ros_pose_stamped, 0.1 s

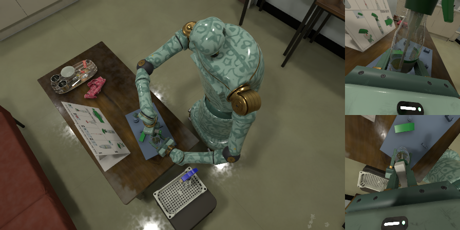R 553 52 721, -1 0 -100, -64 -77 0, 19. L 558 42 589, 38 -91 -18, -92 -38 0, 56. Base. Camera 632 549 1866, -17 -42 -89, -89 45 -4
right_pose: {position: {x: 0.5534, y: 0.0523, z: 0.7207}, orientation: {x: 0.940, y: -0.340, z: -0.003, w: 0.001}}
right_gripper: {position: 0.0194}
left_pose: {position: {x: 0.5585, y: 0.0419, z: 0.5888}, orientation: {x: 0.639, y: -0.428, z: 0.531, w: 0.354}}
left_gripper: {position: 0.0561}
base: {forward: 0.0000, left: 0.0000, turn_left: 0.000}

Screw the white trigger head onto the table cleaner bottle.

right_pose: {position: {x: 0.5529, y: 0.0523, z: 0.7210}, orientation: {x: 0.835, y: -0.550, z: 0.000, w: 0.001}}
right_gripper: {position: 0.0000}
left_pose: {position: {x: 0.5582, y: 0.0420, z: 0.5891}, orientation: {x: 0.639, y: -0.427, z: 0.532, w: 0.354}}
left_gripper: {position: 0.0465}
